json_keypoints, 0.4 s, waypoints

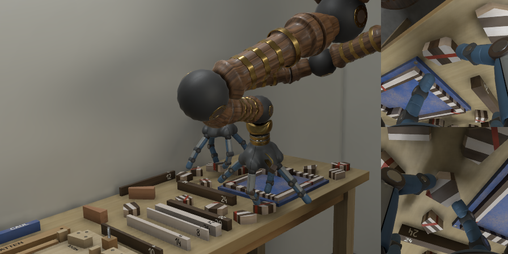R 692 131 63, 0 0 -100, -99 16 0, 42, tips 0 -30 178, 136 0 165, 0 31 179, -136 0 165. L 340 266 61, 12 -16 -98, -30 94 -19, 53, tips 0 37 179, 146 0 158, 0 -36 179, -146 0 158. Base. Camera -682 1307 590, 78 -59 -21, -61 -79 -4
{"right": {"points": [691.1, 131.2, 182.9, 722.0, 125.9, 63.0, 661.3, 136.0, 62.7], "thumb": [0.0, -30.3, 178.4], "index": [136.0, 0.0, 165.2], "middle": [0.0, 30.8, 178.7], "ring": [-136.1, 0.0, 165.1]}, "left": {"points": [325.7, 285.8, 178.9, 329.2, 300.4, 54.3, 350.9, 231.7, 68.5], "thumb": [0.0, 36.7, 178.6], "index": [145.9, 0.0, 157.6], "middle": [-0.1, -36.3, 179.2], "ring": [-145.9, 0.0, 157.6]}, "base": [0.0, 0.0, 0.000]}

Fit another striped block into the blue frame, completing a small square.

{"right": {"points": [662.0, 106.4, 216.0, 678.4, 89.9, 96.0, 644.9, 122.7, 96.0], "thumb": [0.0, -16.0, 171.6], "index": [122.3, 0.0, 173.7], "middle": [0.0, 10.7, 168.7], "ring": [-123.0, 0.0, 173.3]}, "left": {"points": [325.4, 285.6, 179.0, 328.9, 300.2, 54.4, 350.7, 231.7, 68.5], "thumb": [0.0, 35.9, 178.5], "index": [146.1, 0.0, 157.6], "middle": [-0.1, -36.6, 179.1], "ring": [-146.5, 0.0, 157.1]}, "base": [0.0, 0.1, 0.000]}
